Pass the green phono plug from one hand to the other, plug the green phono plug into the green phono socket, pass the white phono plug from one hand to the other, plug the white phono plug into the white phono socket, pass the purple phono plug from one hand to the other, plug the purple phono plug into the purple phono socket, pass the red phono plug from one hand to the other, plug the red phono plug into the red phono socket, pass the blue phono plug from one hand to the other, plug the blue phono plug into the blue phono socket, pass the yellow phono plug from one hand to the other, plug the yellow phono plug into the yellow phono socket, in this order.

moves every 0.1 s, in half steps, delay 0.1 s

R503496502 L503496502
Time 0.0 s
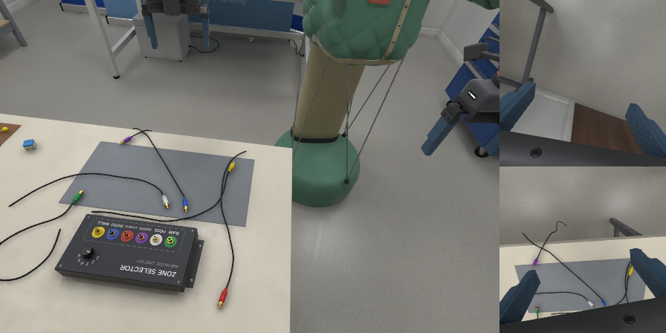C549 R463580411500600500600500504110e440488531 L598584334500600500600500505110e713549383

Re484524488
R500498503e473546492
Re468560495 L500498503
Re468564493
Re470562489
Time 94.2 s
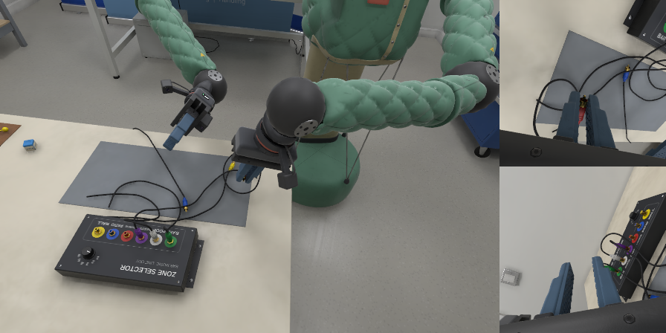C549 R466602350472500404445582516024e421559505 L502614338466593511407468483010e633583390

R615496460 L495474461541420506500
R613496459500500503500e523480360 L497474462543422506500
R594494457e528482373 L494474465543426506500
R572494457e527484391 L493474469542434505500
R537496466 L496480479530454503500
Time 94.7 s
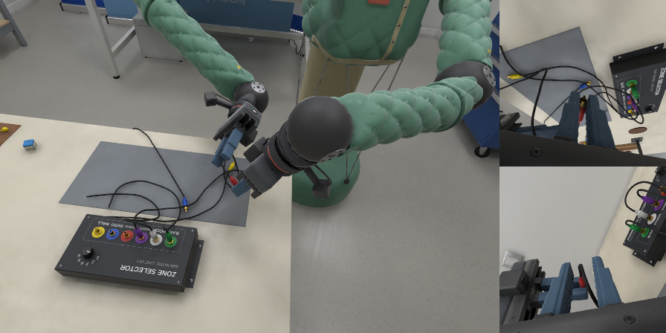C549 R493602338472500404444581516024e426554474 L500608327450585516449486416010e630583391

R513494477 L499486489519472502500
R503494492 L501492498510486500500
hold
hold
R502498501 L503496502
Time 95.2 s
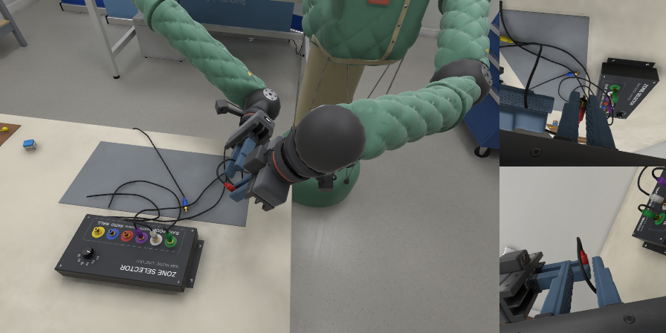C549 R498601333472500404444581516024e428553465 L499606323445582517471501404010e628582391

hold
R502496501 L502496501
L502494504
hold
hold
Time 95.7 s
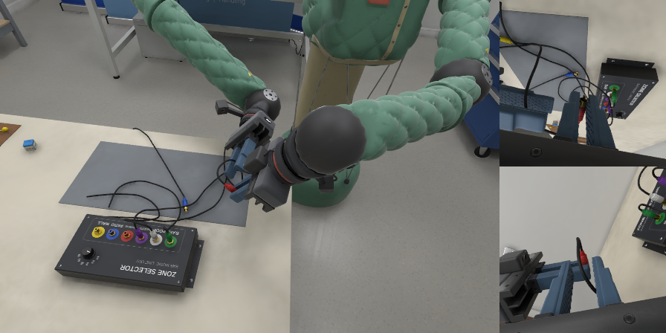C549 R498601332472500404444581517024e428553465 L499606323445582517471501404010e628582391

hold
R499496489500502497500
R496496476498502493500
R493496467497500495500
R490496467497500498500
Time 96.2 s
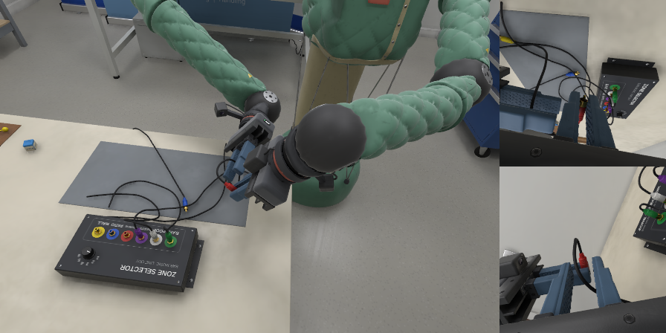C549 R497601330471500404446583516024e429552463 L499605323445582517471501404010e628582391

R493496474
R495496484
R499496494
hold
L502496504
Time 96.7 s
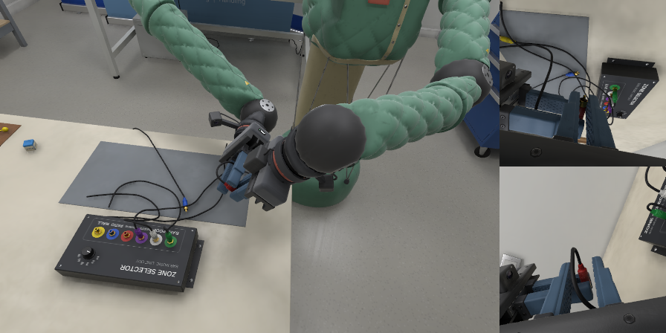C549 R495601323471499404447584515024e430552460 L499606323445582517471501404010e628582391

hold
hold
hold
R502496501500500500476
hold
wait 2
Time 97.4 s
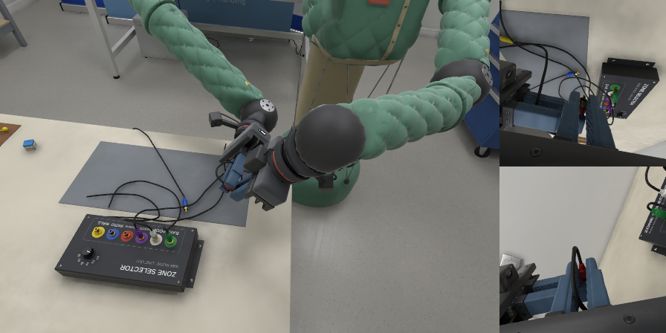C549 R495602323471499404447584515009e430552460 L499606324445582517471501404010e628582391

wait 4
R503496502
hold
hold
L503496502499500502516
hold
hold
R503494502
L506496502
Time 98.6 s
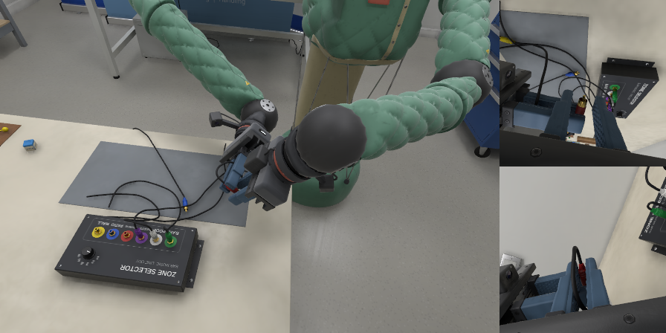C549 R495602323471499404447584515009e430552460 L499606323445582517471500404026e628582391

L516496500
L535496494e500508500
L559496486
R494498501502500504500 L576496481
R478498498505500514500e500494503 L587494476
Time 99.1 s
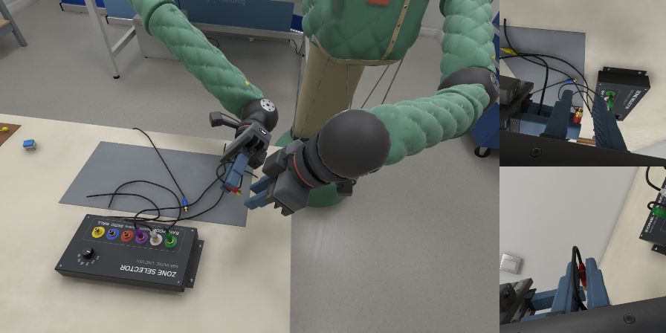C549 R495601323471499404447583516009e430552460 L508606321445582516471500404026e635586390

R451500497509500527500 L579496480
R422504495512500543500e487508533 L555496487
R401506494517500554500e487514546 L529496495
R393506490517500559500 L510494500
R392504489519500560500
